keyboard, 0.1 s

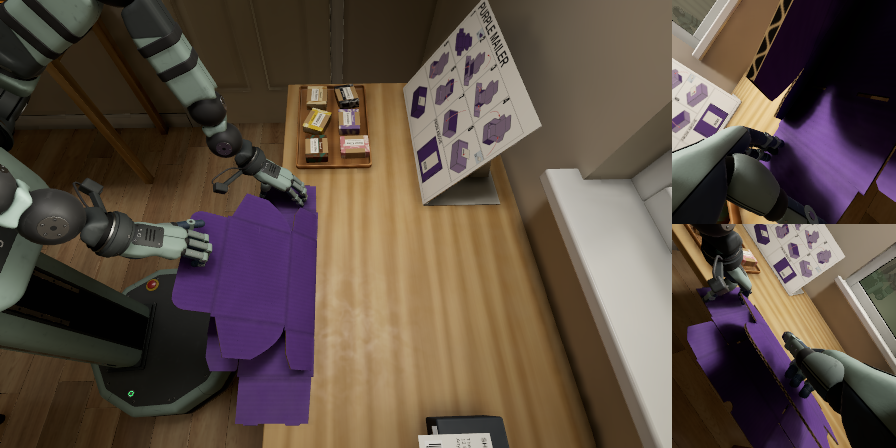R -273 538 229, -6 100 -2, 99 6 16, 0, tips 54 81 67, 19 68 88, 4 70 93, -11 66 89. L -133 682 440, 0 100 0, -98 0 17, 81, tips 13 11 103, 18 -89 104, 3 -90 105, -11 -90 102. Base. Camera 1476, 0 88 48, 100 0 0

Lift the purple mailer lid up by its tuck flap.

R> d8 r8 e1 l1 L> middle 0 1 1
